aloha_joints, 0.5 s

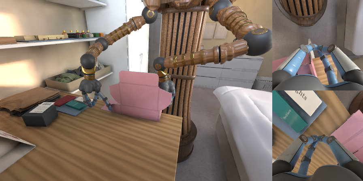R joints 66 63 -97 94 57 -89 -58, 650 -439 812, 0 -11 -99, 3 99 -11, 132, tips 0 -12 180, 10 2 179, 0 139 161, -12 0 180. L joints 20 70 -113 108 74 -87 42, 439 13 797, -17 21 -96, -60 75 28, 131, tips 0 10 179, 13 0 181, 0 -141 160, -13 0 181. Torso joints 379. Base. Camera 1193 98 1235, -84 -35 -42, -38 92 -1
[0.355, 1.228, -1.975, 1.883, 1.298, -1.523, 0.737, 0.67, 0.000, 0.010, 0.179, 0.013, 0.000, 0.181, 0.000, -0.141, 0.160, -0.013, 0.000, 0.181, 1.156, 1.093, -1.695, 1.639, 0.993, -1.547, -1.006, 0.68, 0.000, -0.012, 0.180, 0.010, 0.002, 0.179, 0.000, 0.139, 0.161, -0.012, 0.000, 0.180, 0.379, 0.000, 0.000, 0.000]

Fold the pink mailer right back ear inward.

[0.297, 1.220, -1.972, 1.792, 1.375, -1.577, 0.698, 0.59, 0.000, 0.010, 0.179, 0.010, 0.000, 0.179, 0.001, -0.135, 0.164, -0.010, 0.000, 0.179, 1.234, 1.078, -1.728, 1.745, 0.979, -1.579, -0.890, 0.66, 0.000, -0.010, 0.179, 0.010, 0.000, 0.179, 0.000, 0.140, 0.160, -0.010, 0.000, 0.179, 0.377, 0.000, 0.000, 0.000]
